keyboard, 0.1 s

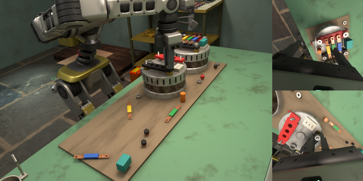R 83 346 738, 0 100 0, 28 0 -96, 19. L 190 306 1064, 0 100 0, 40 0 -92, 110. Base. Camera 1338, -5 52 85, 99 10 0

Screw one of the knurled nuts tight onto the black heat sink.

R> e11 x7
